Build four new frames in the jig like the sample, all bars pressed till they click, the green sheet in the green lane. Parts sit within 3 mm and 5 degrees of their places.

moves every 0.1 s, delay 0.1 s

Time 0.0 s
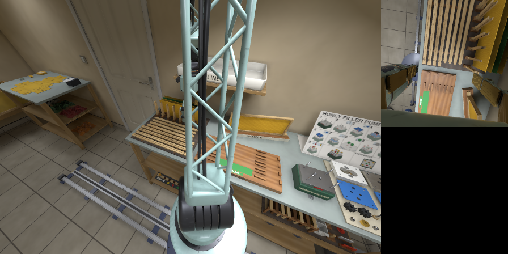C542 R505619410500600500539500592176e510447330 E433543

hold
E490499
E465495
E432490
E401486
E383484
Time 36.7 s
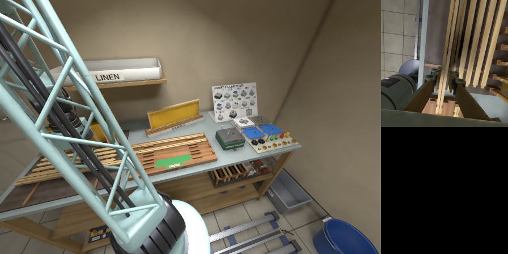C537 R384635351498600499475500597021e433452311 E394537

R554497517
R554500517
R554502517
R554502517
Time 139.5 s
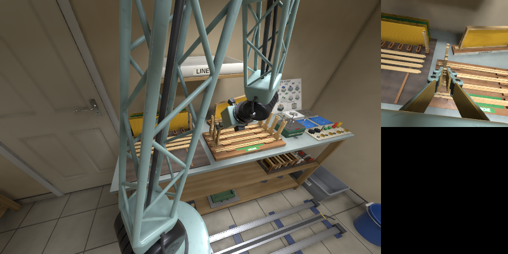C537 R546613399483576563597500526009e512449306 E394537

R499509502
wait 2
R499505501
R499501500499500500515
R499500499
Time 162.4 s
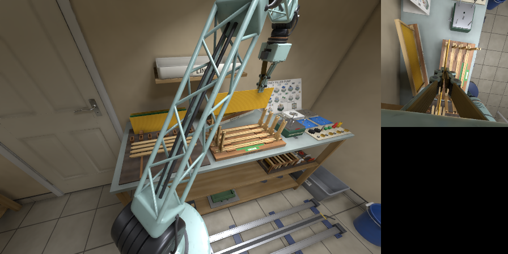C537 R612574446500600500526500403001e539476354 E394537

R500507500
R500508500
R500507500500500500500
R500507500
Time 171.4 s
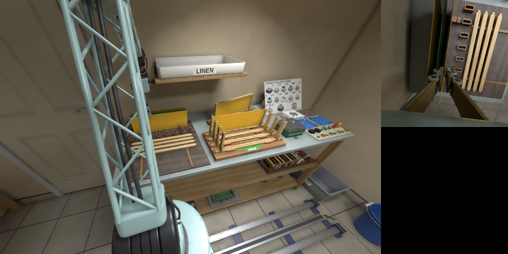C537 R429615441500600500526500403008e456461349 E394537

R500510500
R500505500
R500502500
hold
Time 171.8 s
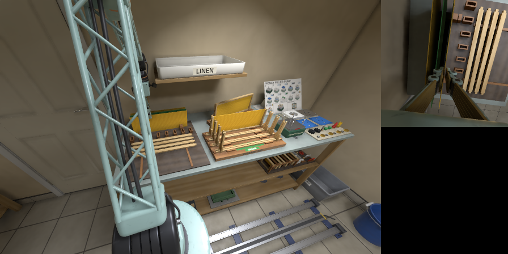C537 R429619441500600500526500403008e455463352 E394537

R500499500500500500492
R500500500
hold
hold
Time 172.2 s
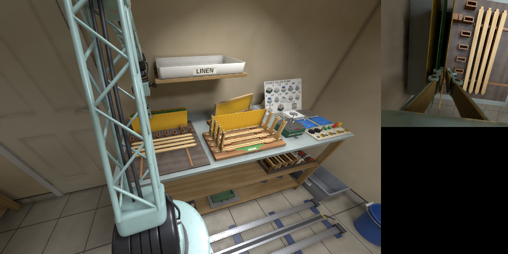C537 R429619441500600500526500403005e455463352 E394537

hold
hold
R500498500
R500491500
R500483500
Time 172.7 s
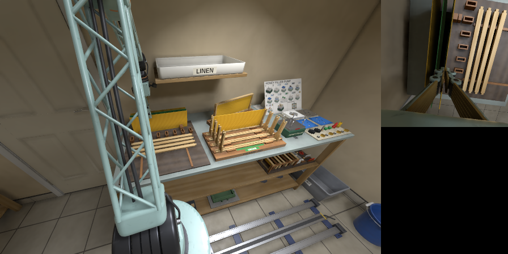C537 R429619441500600500526500403001e455463351 E394537

R500486500
R500494500
R500500501
hold
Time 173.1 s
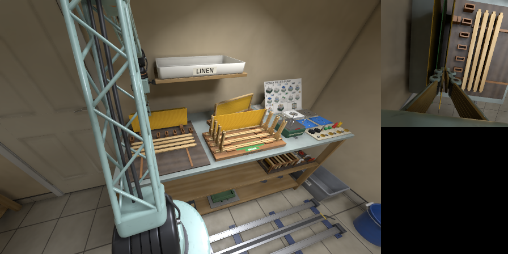C537 R429615441500600500526500403001e456461349 E394537

hold
hold
R500490500
R500479498
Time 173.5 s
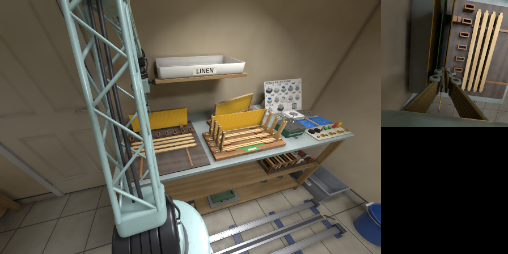C537 R429615441500600500526500403001e456461349 E394537

R501472489
R503472478
R506472465
R509470455
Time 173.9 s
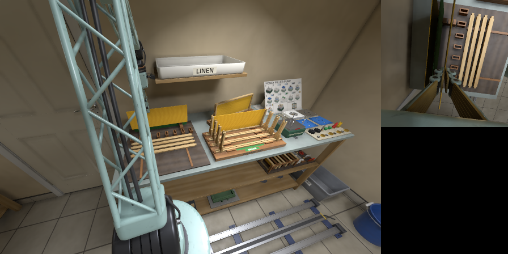C537 R430604435500600501526501403001e458457341 E394537

R513470450
R516470451
R521470454
R526469457
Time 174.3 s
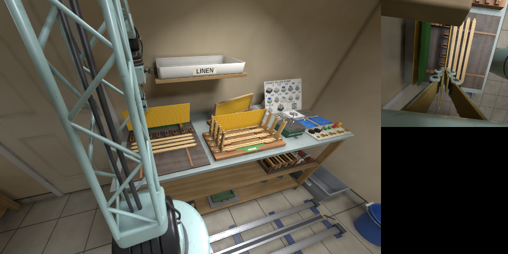C537 R435593418499600503526503403001e464448318 E394537

R534469462
R539469469
R546472479498500498500
R551474488
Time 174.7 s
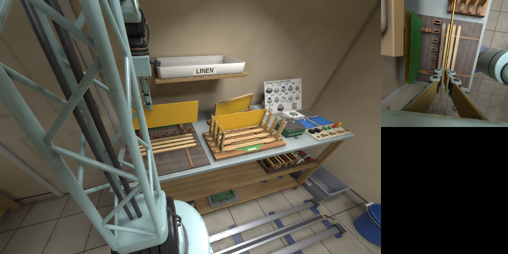C537 R450579401498600502526502403001e472444297 E394537

R555478498
R557482504
R558487510
R558490512
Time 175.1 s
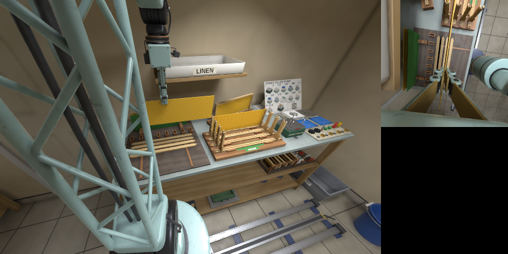C537 R469571400497600501526502403001e476443289 E394537

R559493513
R559496513
R559498513
R559500513
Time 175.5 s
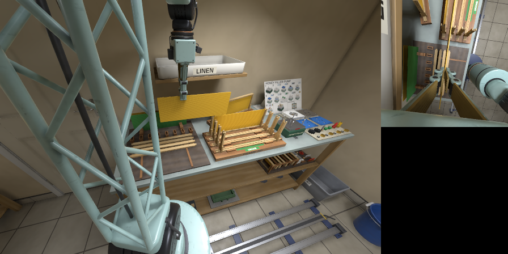C537 R496567405497600500526501403001e480443294 E394537

R560502513
R560502513
R560502512
R560502512
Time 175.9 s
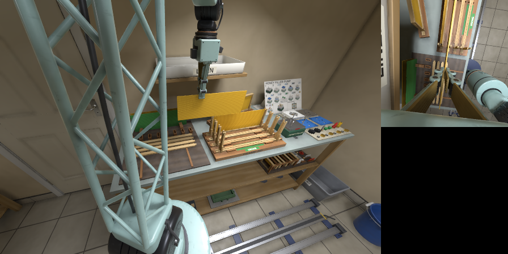C537 R520567410498600500526501403001e485445303 E394537

R560503513
R560503513
R560503513
R559503513
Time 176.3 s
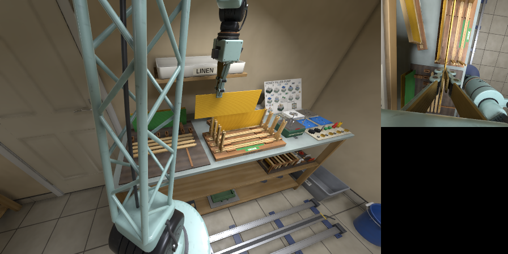C537 R544568415498600500526501403001e494447313 E394537

R556504512
R552505510
R543506509
R534506507
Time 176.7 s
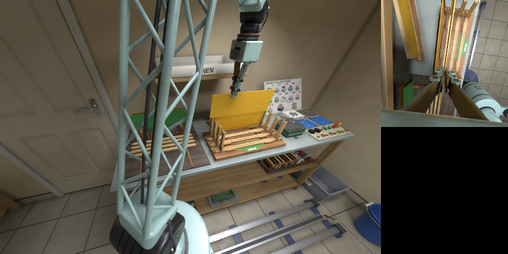C537 R566570420498600500526501403001e506452323 E394537

R523506505
R514506503
R506505502
hold
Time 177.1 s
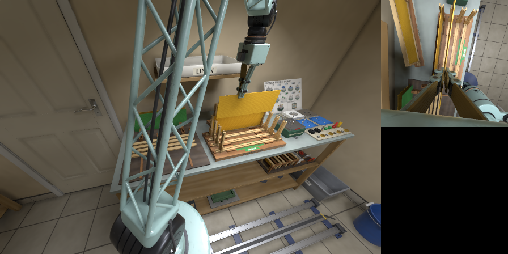C537 R574572422500600500526500403001e511454327 E394537

R501500500
hold
hold
hold
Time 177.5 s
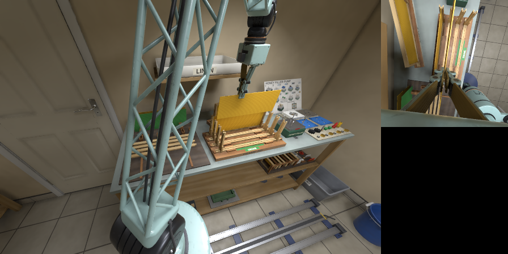C537 R574572422500600500526500403001e511454327 E394537

R501501500
R501503500
R501505500500500501500
R500505500
R500506500500500500500
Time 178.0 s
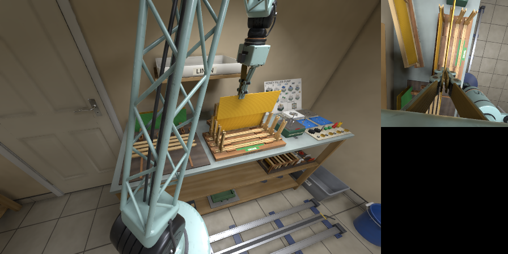C537 R575573422500600500526500403001e512455328 E394537

R500507500
R500508500
R500508500
R500507500
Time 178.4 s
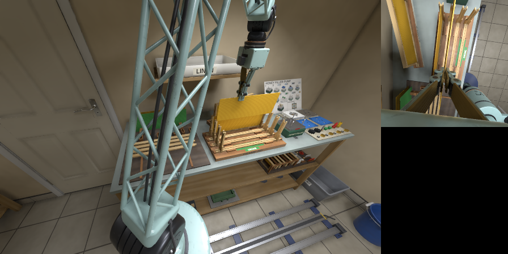C537 R575576422499600500526500403001e512455328 E394537

R500506500
R500504500
hold
hold
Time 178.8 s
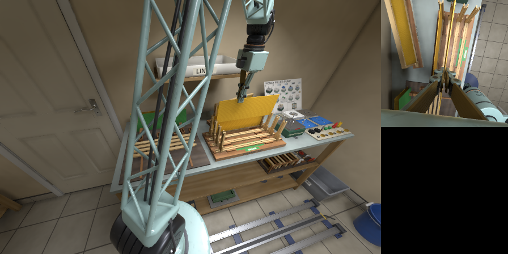C537 R575579422499600500526500403001e513455329 E394537

hold
R500506500
R500513500
R500521500
R500525500
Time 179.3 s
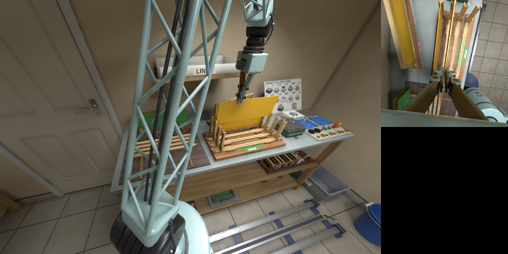C537 R575582422499600500526500403001e513456330 E394537

R500530500
R500533500
R500534499
R500533499
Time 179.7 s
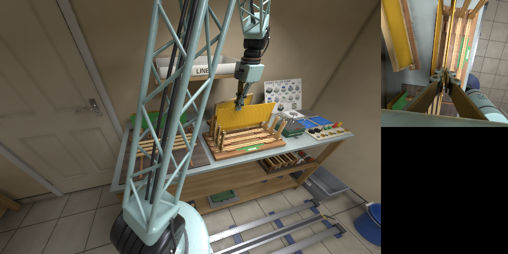C537 R575594422499600500526500403001e516458334 E394537

R500529499
R500526500
R500521500
R500516500
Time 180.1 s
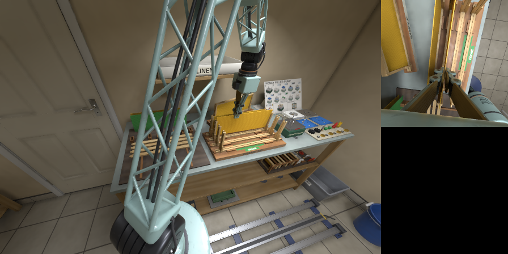C537 R575607421499600500526500403001e519460338 E394537

R500511500
R500509500
R500505500
hold
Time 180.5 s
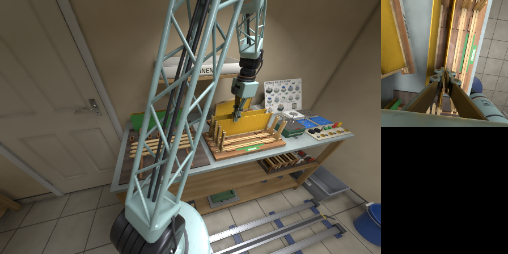C537 R575613422500600500526500403001e520462340 E394537

hold
R500500500500500500500
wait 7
R500500500500500500510
R500500500500500500508
hold
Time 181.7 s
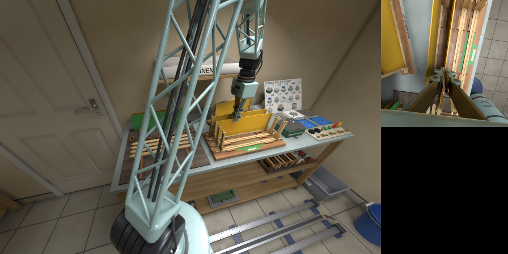C537 R575613422500600500526500403001e520462340 E394537

hold
hold
hold
hold
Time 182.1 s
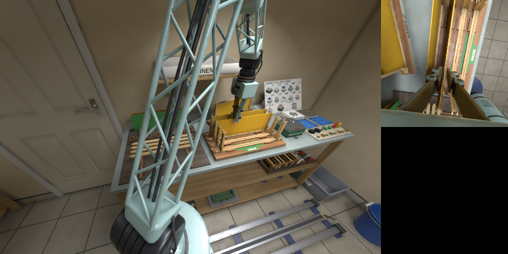C537 R575613422500600500526500403016e520462340 E394537

hold
hold
hold
R500490500
R500481500
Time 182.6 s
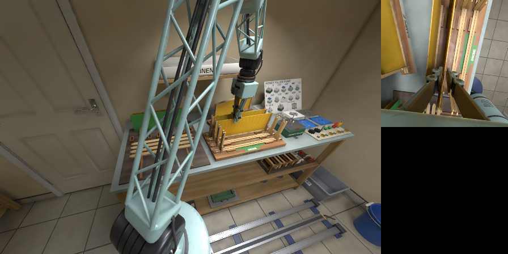C537 R575613422500600500526500403014e520462340 E394537

R496477499
R489482498500500501496
R474486494
R461490491
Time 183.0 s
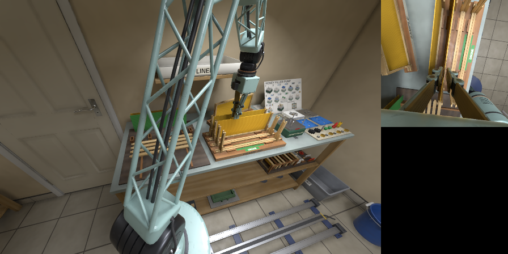C537 R573605421500600501526501403014e517459336 E394537

R450494489
R446497488499500500500
R444500487
R444500487
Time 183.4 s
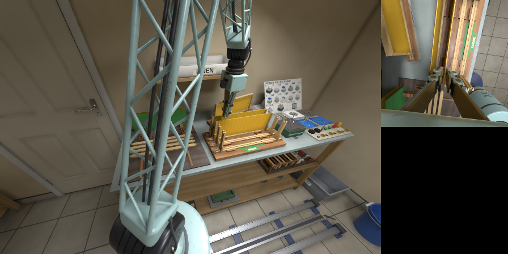C537 R554602417501600501526501403010e506454329 E394537

R445500487
R444500487
R444501487
R444501487
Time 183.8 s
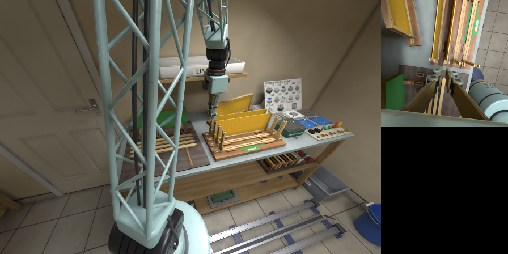C537 R531602411502600501525500403010e494450321 E394537

R444501488
R444502488
R444503488
R444503488
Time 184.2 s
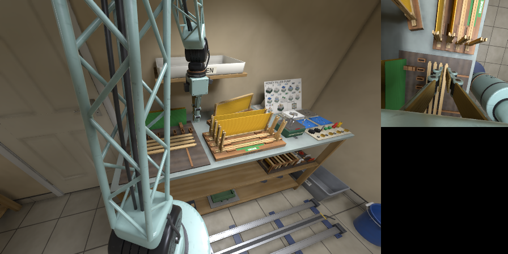C537 R508602406502600501526500403010e485447313 E394537

R444502489
R444502489
R443503490
R443503490
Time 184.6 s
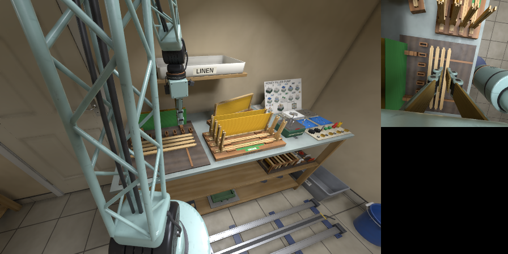C537 R485603401502600501526500403010e479446308 E394537

R443503493
R443503497
R444503505
R447503513
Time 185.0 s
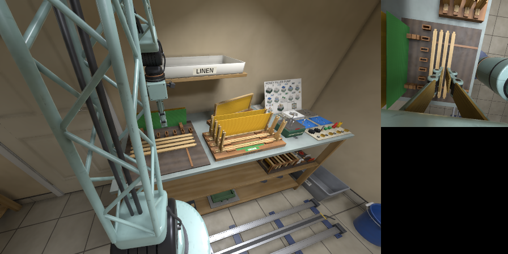C537 R462605398503600501526500403010e473445307 E394537

R453503526
R459504537
R467504546
R473504551
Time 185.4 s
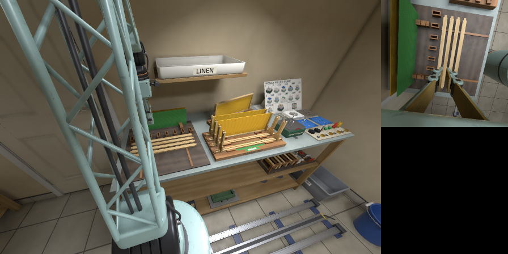C537 R442606407502600500526500403010e465448318 E394537

R479503555
R482503556
R486503553
R488504548502500501500
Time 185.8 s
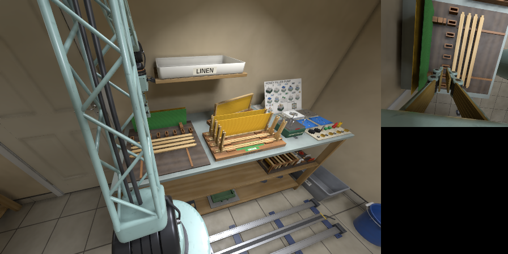C537 R433607428501600499526498403010e459455336 E394537

R491504539
R493505531
R497505521
R498505514
